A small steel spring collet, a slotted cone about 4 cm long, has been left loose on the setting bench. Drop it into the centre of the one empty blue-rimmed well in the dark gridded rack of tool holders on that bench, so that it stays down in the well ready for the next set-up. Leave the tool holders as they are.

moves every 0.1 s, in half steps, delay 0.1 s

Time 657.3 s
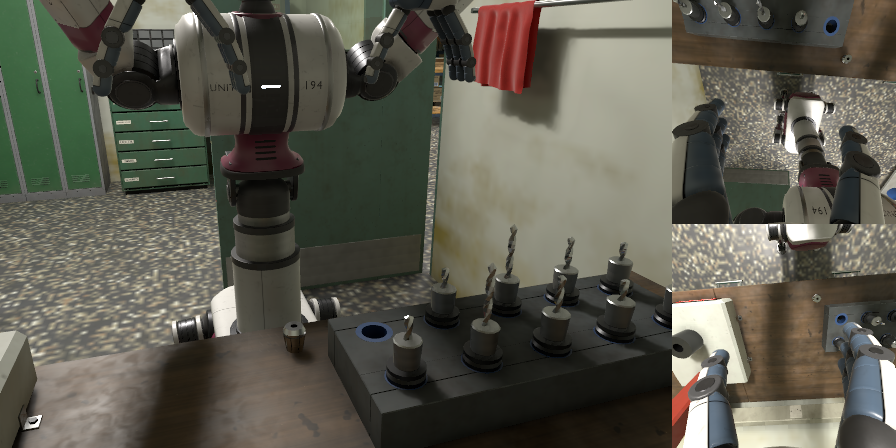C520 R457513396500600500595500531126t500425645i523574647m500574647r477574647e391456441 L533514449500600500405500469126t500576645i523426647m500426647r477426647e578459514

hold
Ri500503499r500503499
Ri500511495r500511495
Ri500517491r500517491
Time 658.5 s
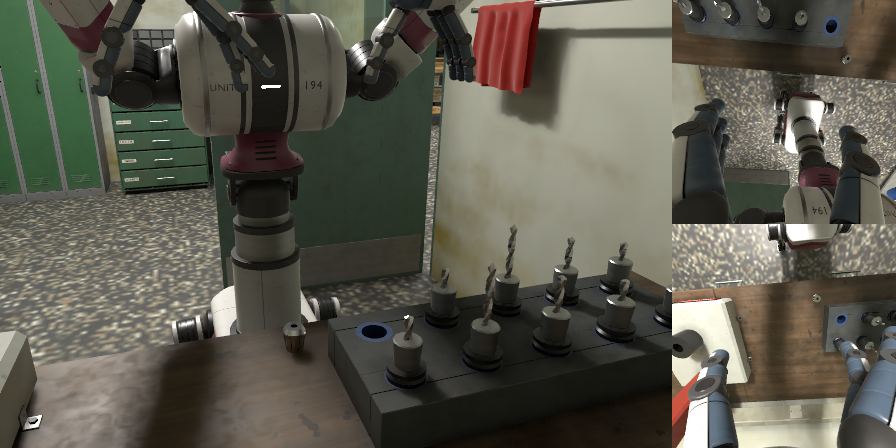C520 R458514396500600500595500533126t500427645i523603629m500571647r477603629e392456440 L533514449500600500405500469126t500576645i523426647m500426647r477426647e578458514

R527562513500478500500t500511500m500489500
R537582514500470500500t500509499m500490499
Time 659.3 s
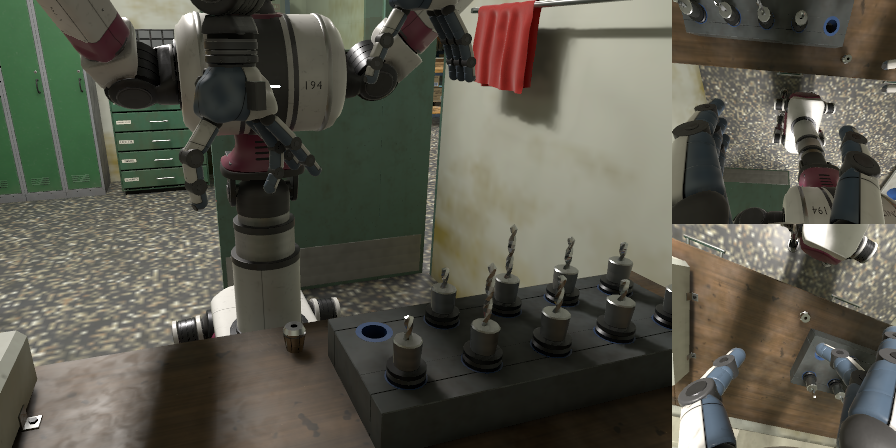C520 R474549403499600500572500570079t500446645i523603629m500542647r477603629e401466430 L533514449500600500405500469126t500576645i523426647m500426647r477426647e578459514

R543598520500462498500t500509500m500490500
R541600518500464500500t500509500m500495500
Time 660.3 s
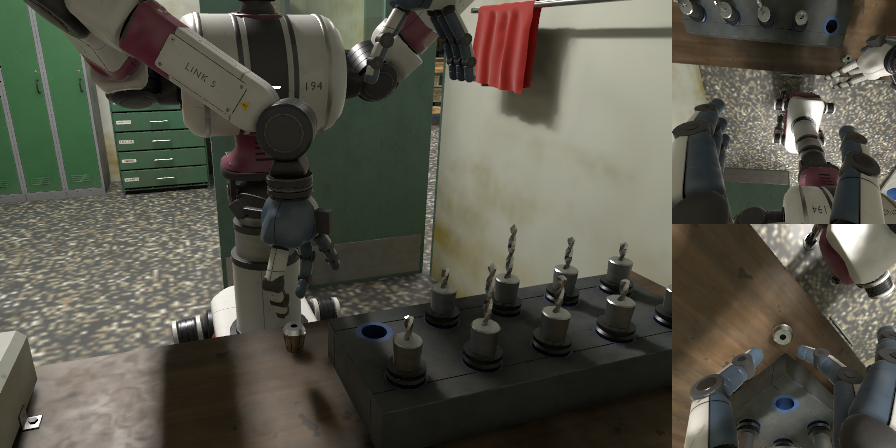C520 R488587409500600500536500593039t500466645i523600631m500523645r477600631e421487419 L533514449500600500405500469126t500576645i523426647m500426647r477426647e578459514

hold
R500510500
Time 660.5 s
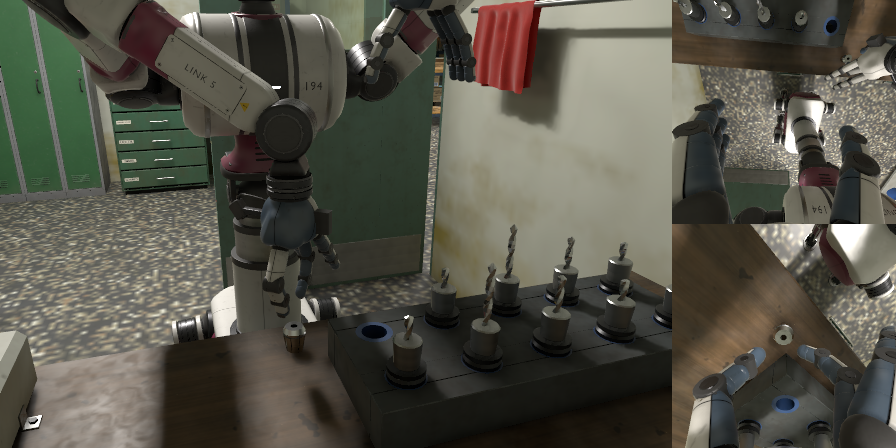C520 R487587409500600500536500593039t500469645i523602630m500525646r477602630e421487419 L533514449500600500405500469126t500576645i523426647m500426647r477426647e578459514

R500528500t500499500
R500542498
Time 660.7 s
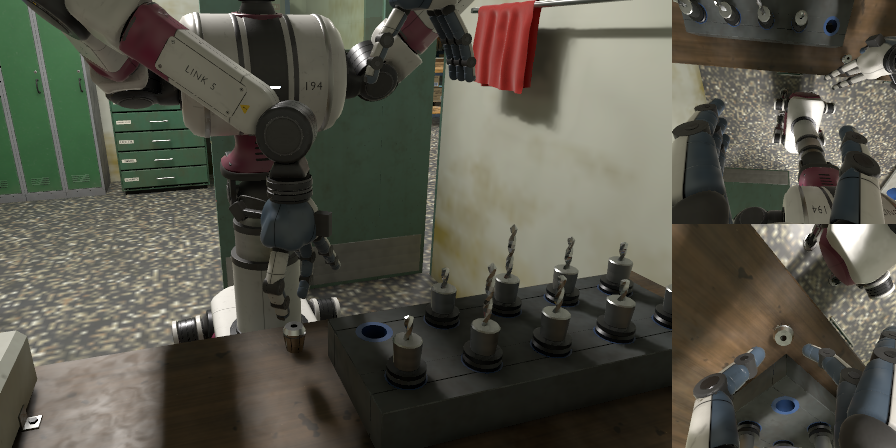C520 R487589409500600500536500593044t500468645i523603629m500530647r477603629e421487419 L533514449500600500405500469126t500576645i523426647m500426647r477426647e578459514

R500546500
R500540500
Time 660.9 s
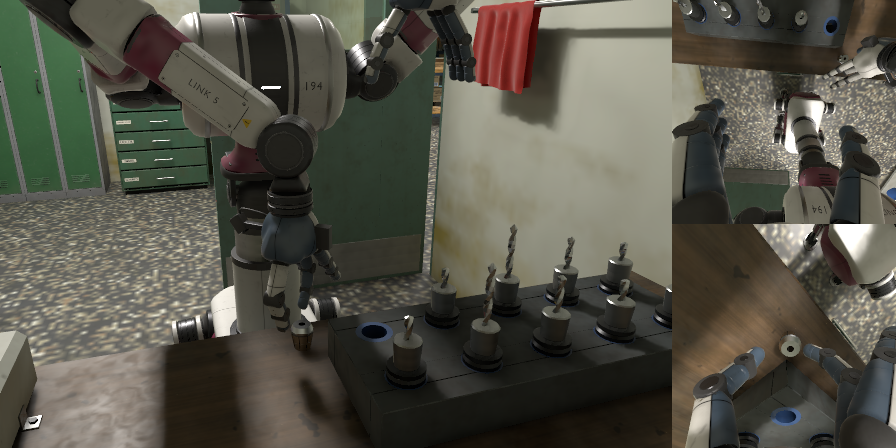C520 R487594409500600500536500593045t500468645i523603629m500530647r477603629e422490419 L533514449500600500405500469126t500576645i523426647m500426647r477426647e578459514

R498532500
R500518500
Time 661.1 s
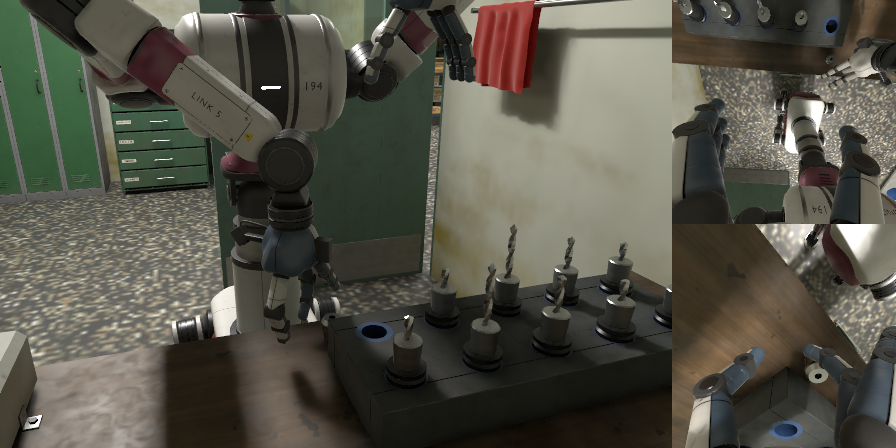C520 R487598409500600500536500593045t500468645i523603629m500530647r477603629e424492418 L533514449500600500405500469126t500576645i523426647m500426647r477426647e578459514

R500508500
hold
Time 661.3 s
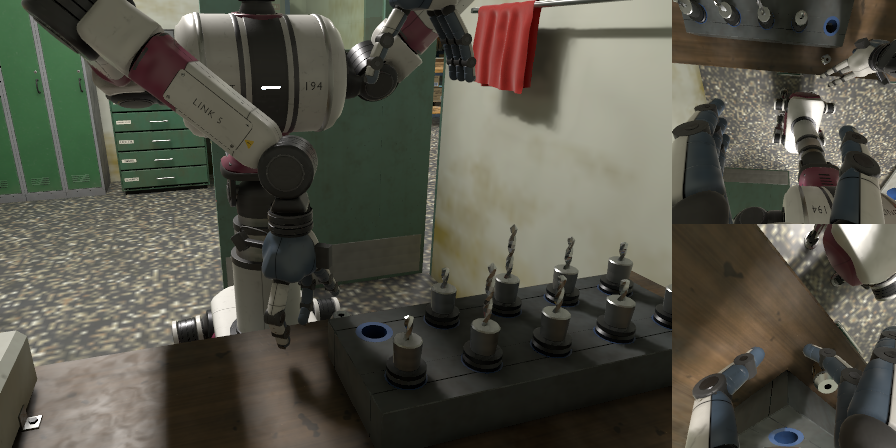C520 R487599409500600500536500593045t500468645i523603629m500530647r477603629e424493418 L533514449500600500405500469126t500576645i523426647m500426647r477426647e578459514

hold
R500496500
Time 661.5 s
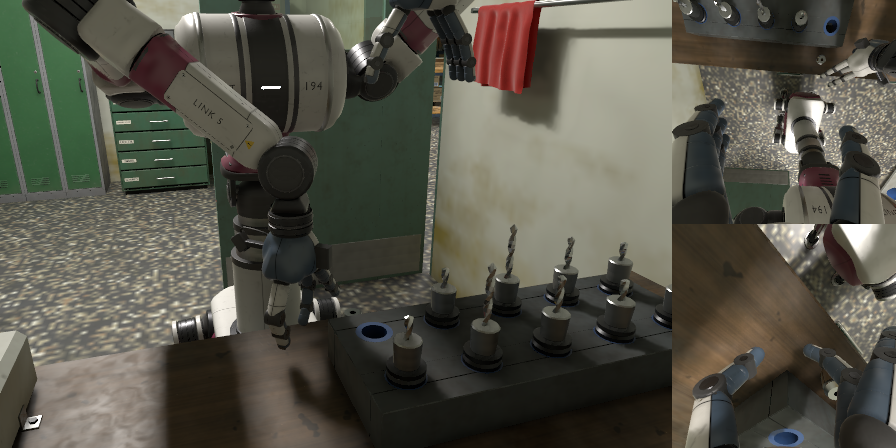C520 R487599409500600500536500593045t500468645i523603629m500530647r477603629e424493418 L533514449500600500405500469126t500576645i523426647m500426647r477426647e578459514

R504476502
R512454505500502498500
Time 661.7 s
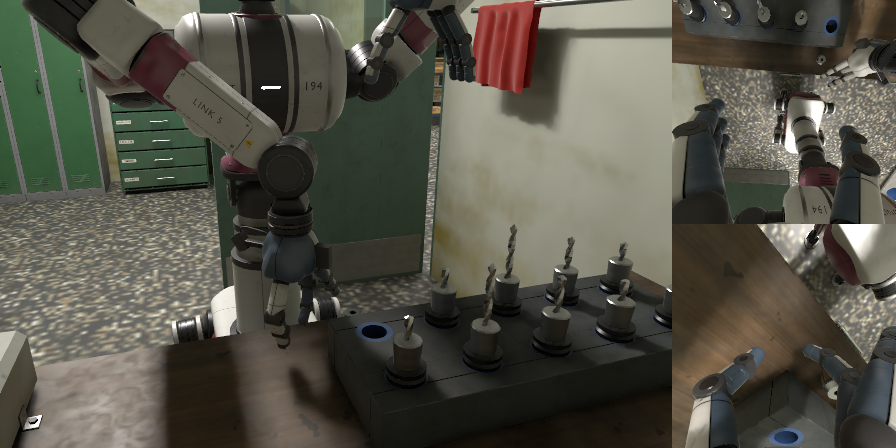C520 R488597409500600500536500593045t500468645i523602629m500530647r477603629e424492418 L533514449500600500405500469126t500576645i523426647m500426647r477426647e578459514

R531438516498512492500e499466512
R554436529495524488500e513460519
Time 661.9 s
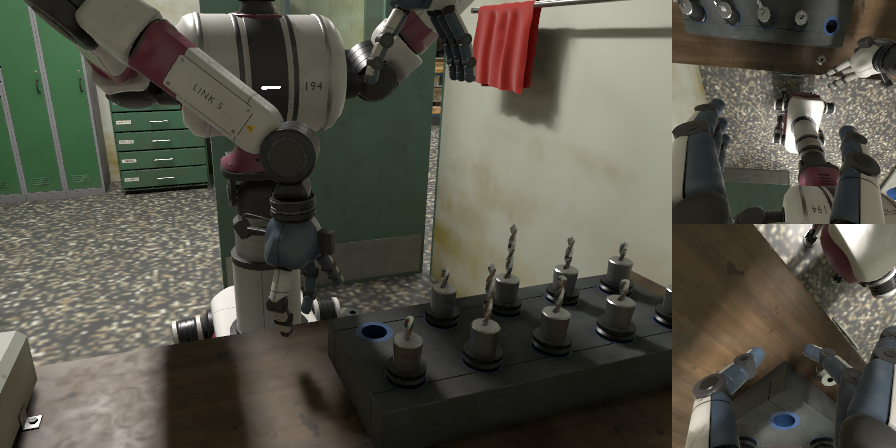C520 R489593410501600500538500593045t500468645i523602629m500530647r477602629e424490419 L533514449500600500405500469126t500576645i523426647m500426647r477426647e578459514

R572452538493530486500e537466524
R578476542493528486500e553474527
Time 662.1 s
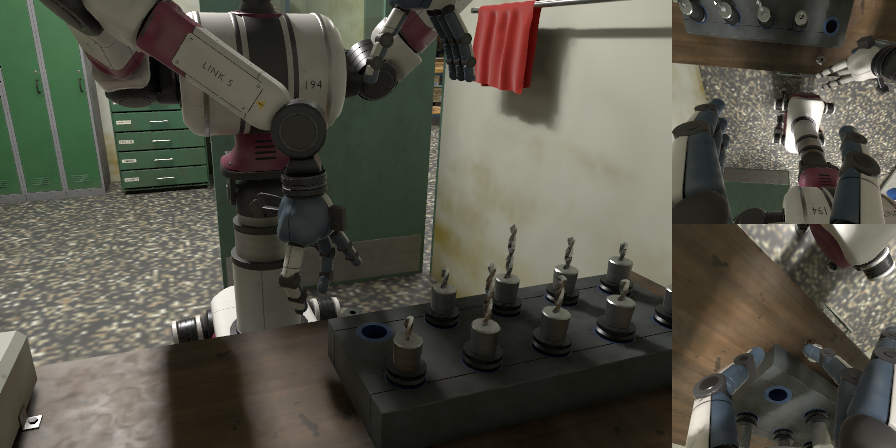C520 R498585414507600496549500587045t500468645i523602629m500530647r477603629e427484422 L533514449500600500405500469126t500576645i523426647m500426647r477426647e578458514

R564500535495520490500
R543510522496512494500
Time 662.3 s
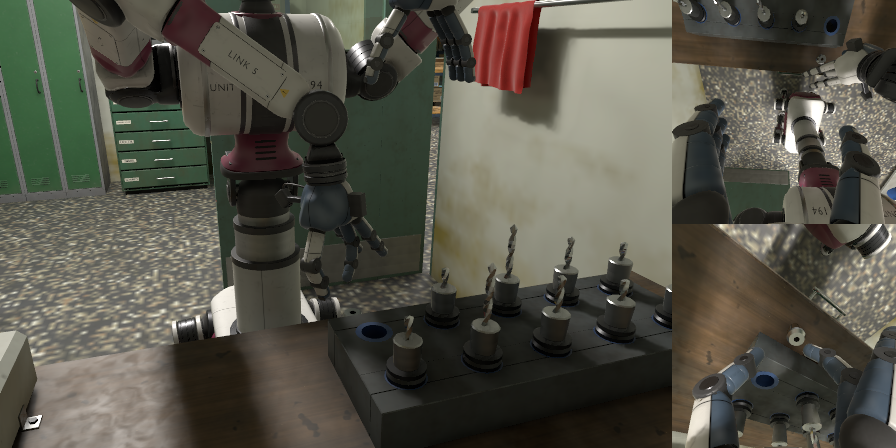C520 R506585418510599493556500583045t500468645i523602629m500530647r477603629e433483425 L533514449500600500405500469126t500576645i523426647m500426647r477426647e578458514

R521510511498506496500
R508504504
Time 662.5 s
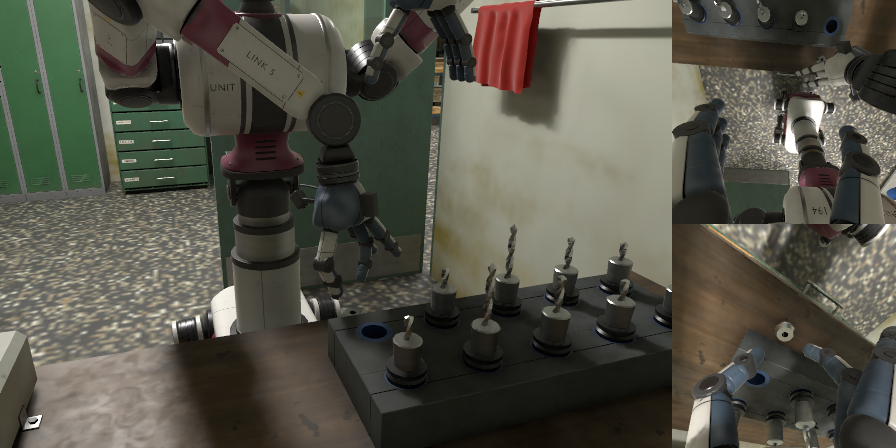C520 R508586420511599492558500581045t500468645i523602629m500530647r477603629e437483426 L533514449500600500405500469126t500576645i523426647m500426647r477426647e578458514

hold
hold
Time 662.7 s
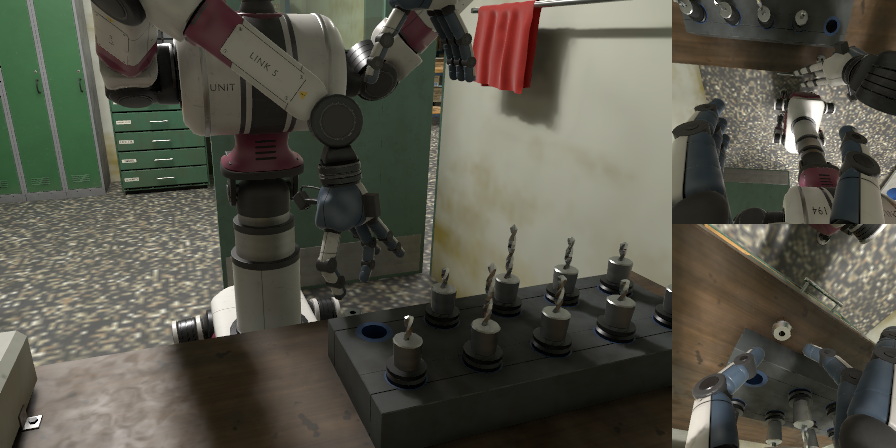C520 R508586419512599492558500581045t500468645i523602629m500530647r477603629e437483426 L533514449500600500405500469126t500576645i523426647m500426647r477426647e578458514

R500518498
R500538494
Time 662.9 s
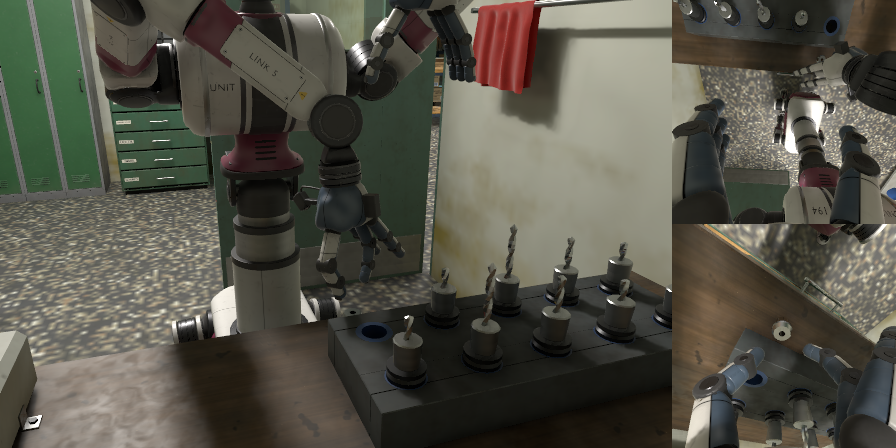C520 R508587419512599492558500581045t500468645i523602629m500530647r477603629e437483426 L533514449500600500405500469126t500576645i523426647m500426647r477426647e578458514

R502550494
R502550498
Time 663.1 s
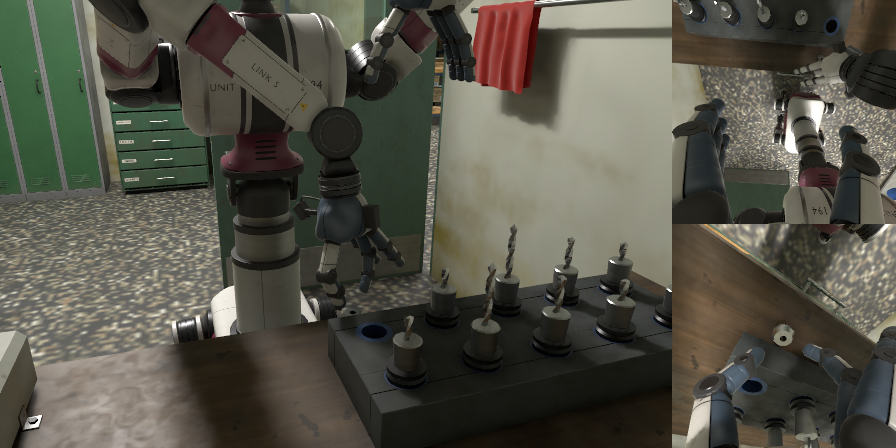C520 R509593419511599492558500581045t500468645i523602629m500530647r477603629e439487425 L533514449500600500405500469126t500576645i523426647m500426647r477426647e578458514

R500540500
R498528502
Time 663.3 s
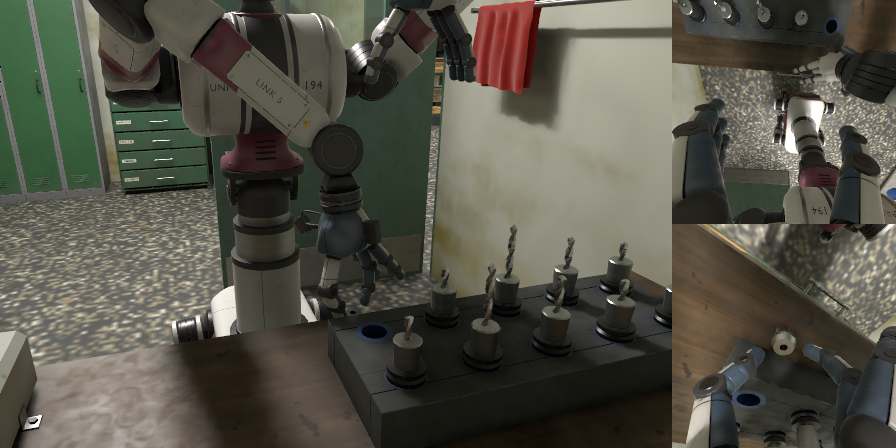C520 R509597419511599492558500581045t500468645i523602629m500530647r477603629e440488425 L533514449500600500405500469126t500576645i523426647m500426647r477426647e578458514

R500514500
R500506500
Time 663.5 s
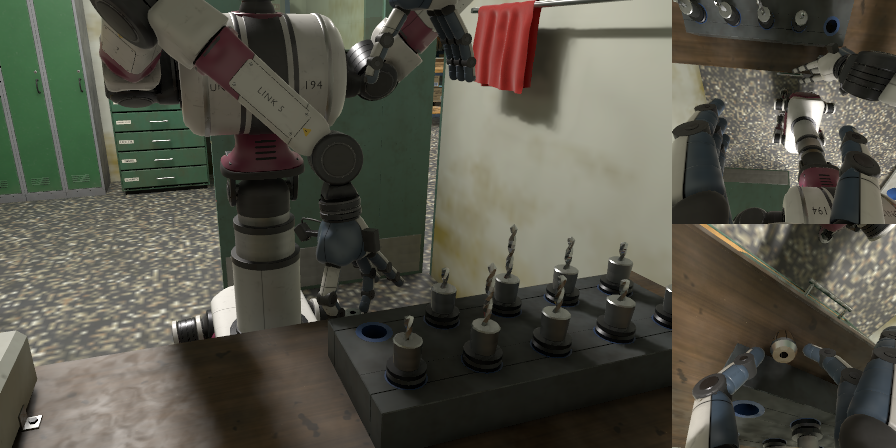C520 R508599419512599492558500581045t500468645i523602629m500530647r477603629e441490425 L533514449500600500405500469126t500576645i523426647m500426647r477426647e578458514

hold
hold
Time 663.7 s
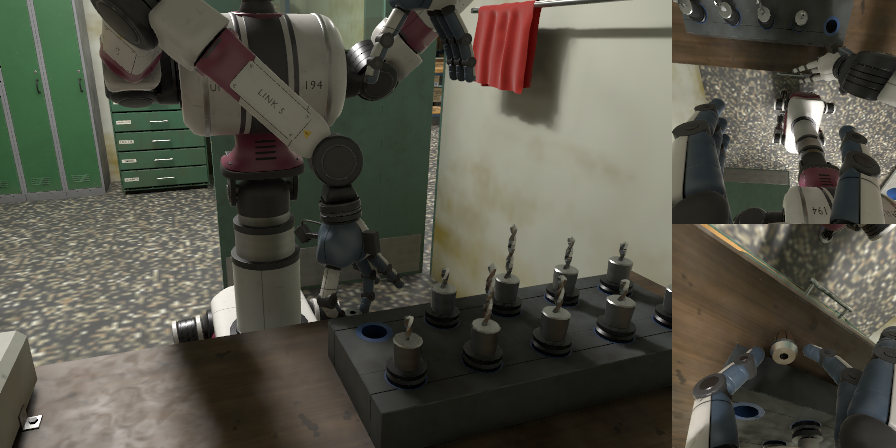C520 R509599419512599492558500581045t500468645i523602629m500530647r477603629e441490425 L533514449500600500405500469126t500576645i523426647m500426647r477426647e578458514

Rt500504500m500496500
Rt500512500m500488500
Rt500512500m500488500
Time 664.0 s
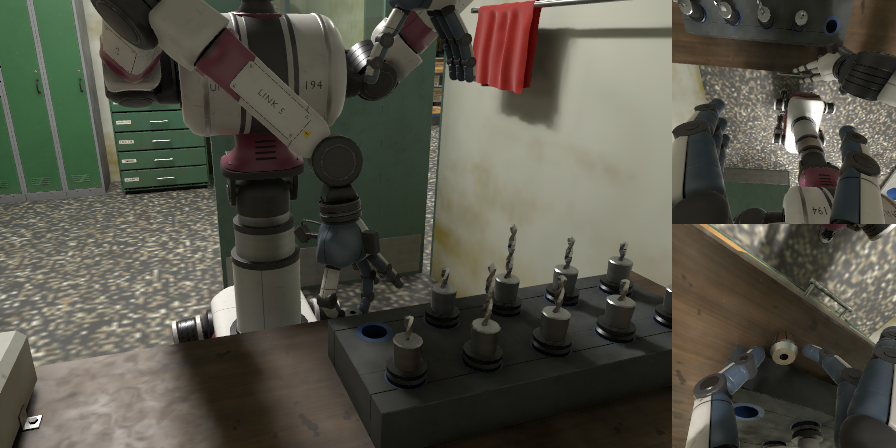C520 R509599419512599492558500581041t500469645i523602629m500528647r477603629e441490425 L533514449500600500405500469126t500576645i523426647m500426647r477426647e578458514

Rt500512500m500489500
Rt500503499m500496499
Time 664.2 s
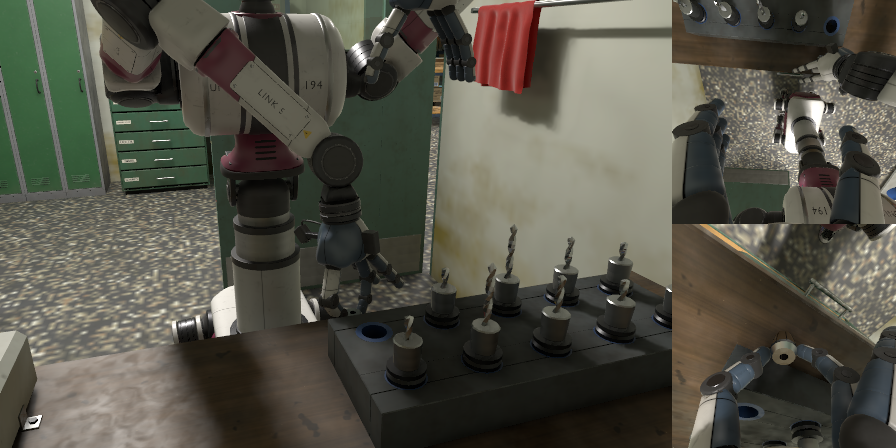C520 R509599419512599492558500581025t500477645i523602629m500520647r477603629e441490425 L533514449500600500405500469126t500576645i523426647m500426647r477426647e578458514

Rt500505498i500498502m500491497r500498502
Rt500508496i500494505m500486494r500494505
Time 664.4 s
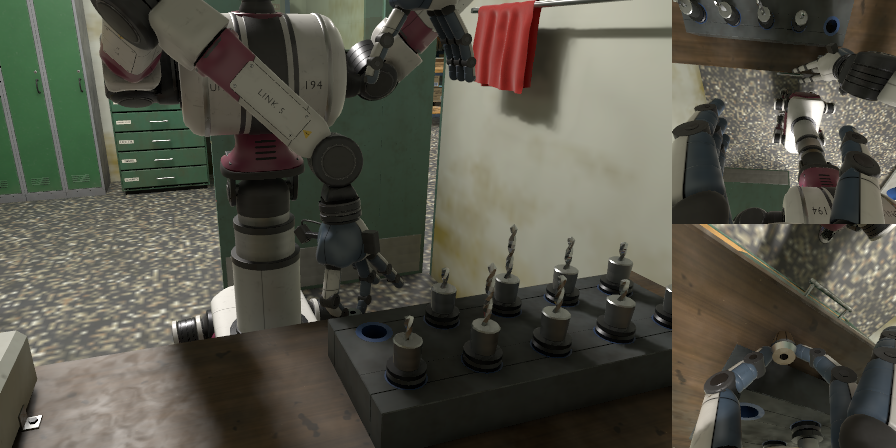C520 R509599419512599492558500581023t500479645i523602629m500519647r477602629e441490425 L533514449500600500405500469126t500576645i523426647m500426647r477426647e578458514

Rt500509497i500492506r500492506
R500494500t500510497i500493506m500486495r500493506
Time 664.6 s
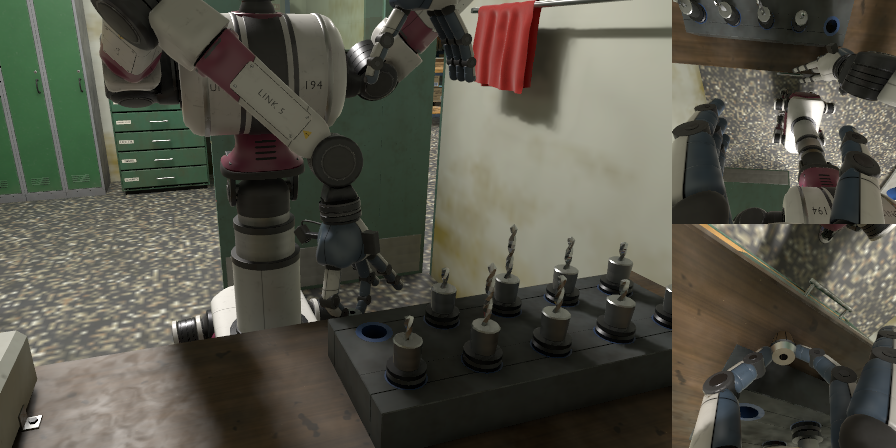C520 R509600419512599492558500581021t500479644i523597634m500518646r477597634e441490425 L533514449500600500405500469126t500576645i523426647m500426647r477426647e578458514

R500476500t500509497i500494505r500494505e490490499
R500454500i500493504r500493504e482476501
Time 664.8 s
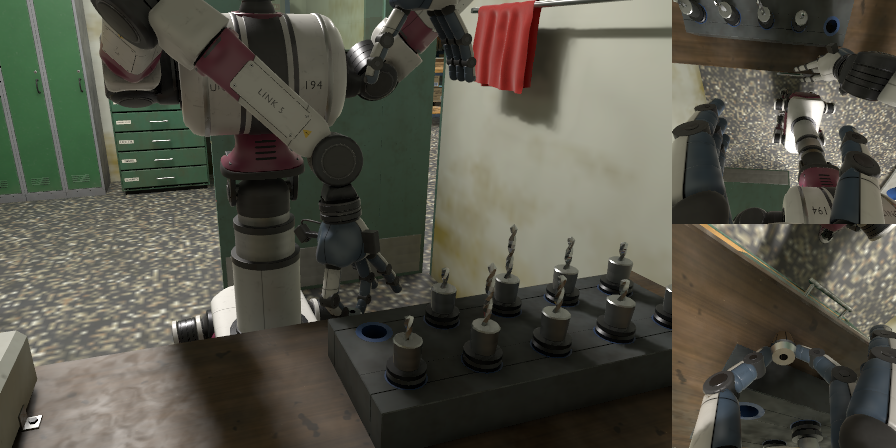C520 R509599419512599492558500581021t500480644i523595636m500518646r477595636e441490425 L533514449500600500405500469126t500576645i523426647m500426647r477426647e578458514

R502432496500494500500e472468501
R505418488500486500500e468470500
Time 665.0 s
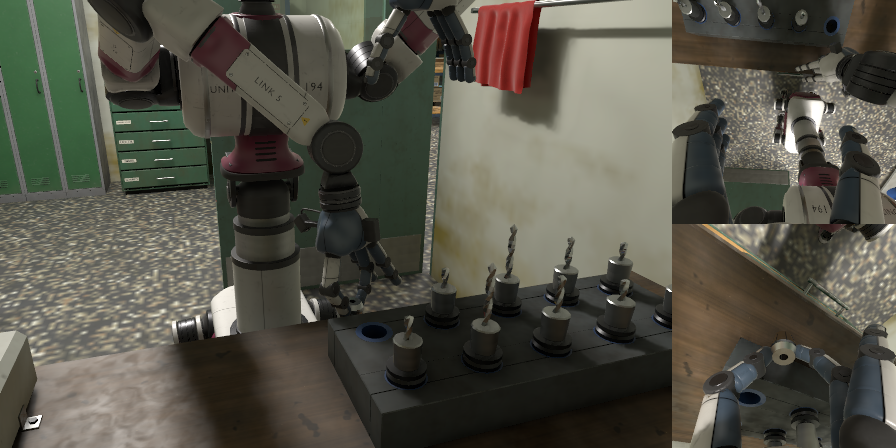C520 R509593419512599492558500582021t500480644i523589640m500518646r477589640e439488425 L533514449500600500405500469126t500576645i523426647m500426647r477426647e578459514

R510430463500480500500e474494491
R517452437500478502500
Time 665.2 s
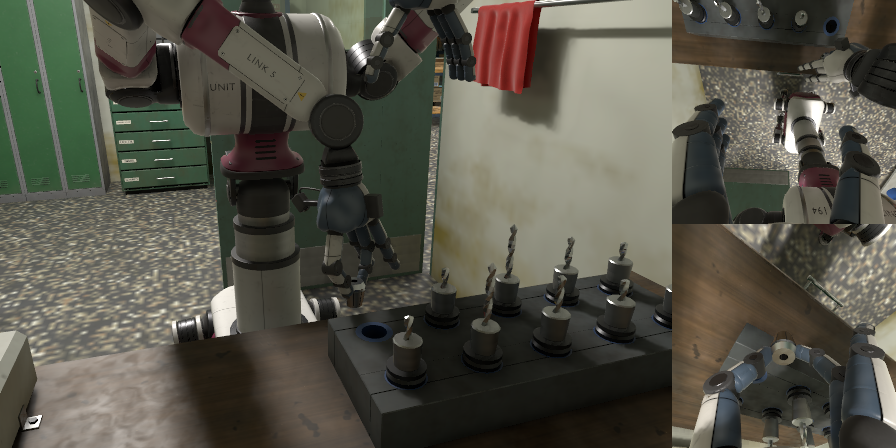C520 R510583415512599493551500586021t500480644i523584643m500518646r477584643e434484424 L533514449500600500405500469126t500576645i523426647m500426647r477426647e578458514

R524474421502478502500
R524490421500480500500
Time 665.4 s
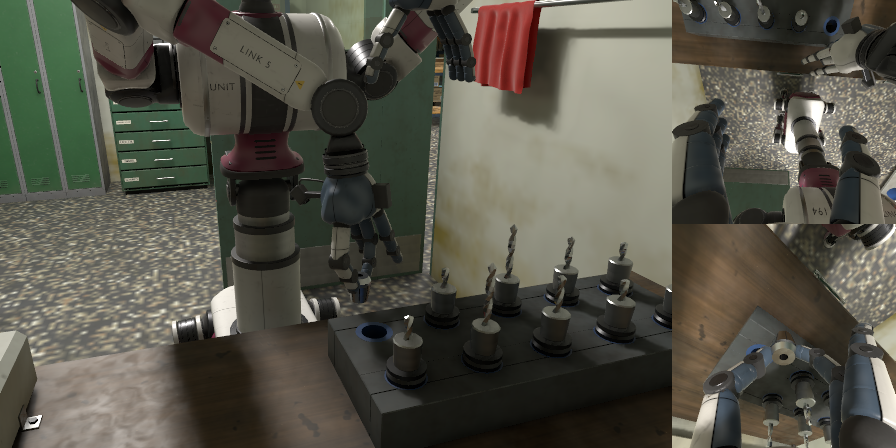C520 R511580409512599494545500589021t500480644i523584643m500518646r477584643e434486423 L533514449500600500405500469126t500576645i523426647m500426647r477426647e578458514

R519506437500486498500
R514516455498490500500
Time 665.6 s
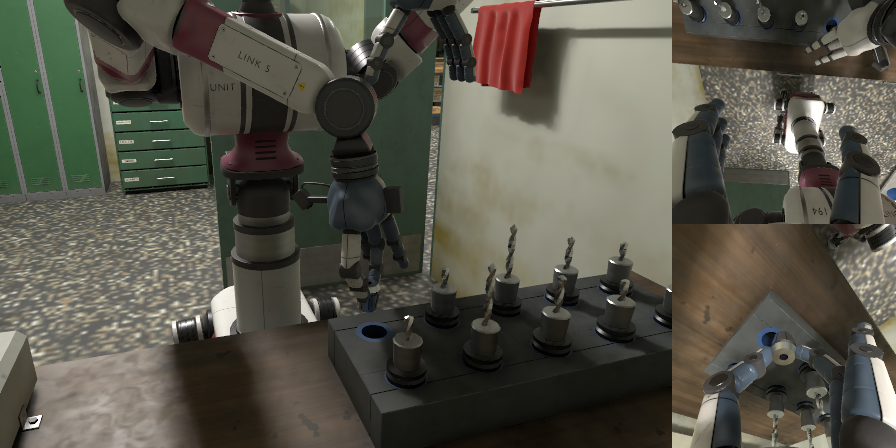C520 R514580400513599496538499592021t500480644i523584643m500518646r477584643e435493421 L533514449500600500405500469126t500576645i523426647m500426647r477426647e578458514

R507514476
hold
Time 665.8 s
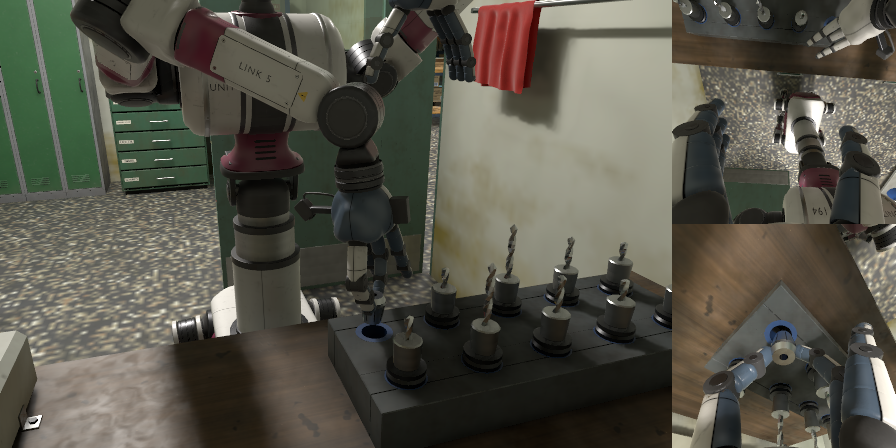C520 R515581397512599496536499593021t500480644i523583643m500518646r477584643e436494421 L533514449500600500405500469126t500576645i523426647m500426647r477426647e578458514

R500498500
hold
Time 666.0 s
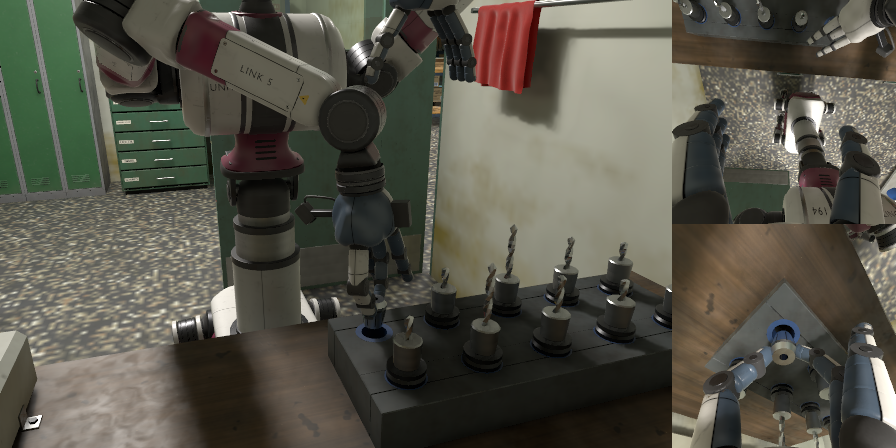C520 R515582397512599495536500593021t500480644i523583643m500518646r477584643e437495421 L533514449500600500405500469126t500576645i523426647m500426647r477426647e578458514

R502502500
R502510500
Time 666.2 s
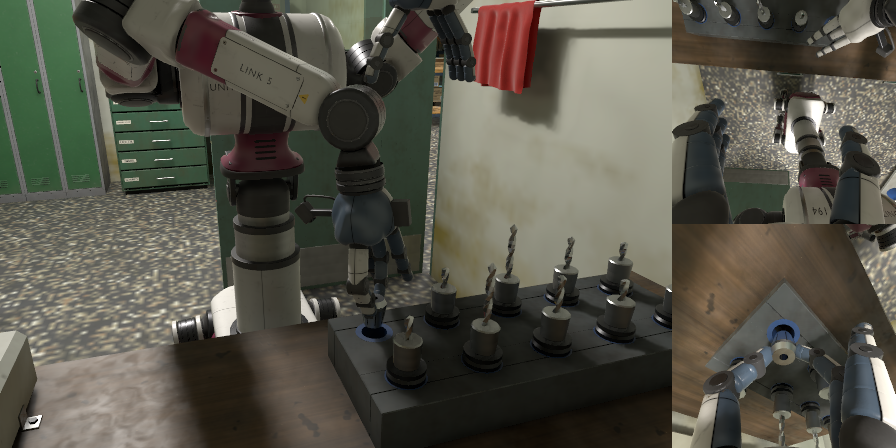C520 R515582397512599495536500593021t500480644i523583643m500518646r477584643e437495421 L533514449500600500405500469126t500576645i523426647m500426647r477426647e578458514

R502518498
R500524498
